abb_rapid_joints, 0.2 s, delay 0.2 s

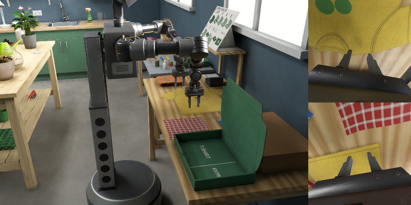R joints 94 14 -126 101 -55 -2 85, 484 -142 875, 0 0 -100, -100 0 0, 45. L joints 94 30 -125 105 -57 -5 -107, 481 245 874, 0 0 -100, -100 0 0, 46. Torso joints 799. Base. Camera -3 -1778 1658, 13 90 -41, 99 -15 -2
T_ROB_R: MoveAbsJ [94.3,14.4,-125.8,101.1,-55.2,-2.3,84.6], vmax, fine, tool0;
T_ROB_R: g_MoveTo 45.0;
T_ROB_L: MoveAbsJ [93.5,29.9,-124.8,104.9,-57.2,-4.9,-107.3], vmax, fine, tool0;
T_ROB_L: g_MoveTo 46.0;
Set_torso [799.5];
Set_base [0.0,0.0,0.0];

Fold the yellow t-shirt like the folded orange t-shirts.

T_ROB_R: MoveAbsJ [90.0,15.0,-123.4,98.4,-56.8,-4.8,81.9], vmax, fine, tool0;
T_ROB_L: MoveAbsJ [90.7,29.2,-125.5,102.5,-55.5,-6.4,-108.9], vmax, fine, tool0;
Set_torso [797.5];
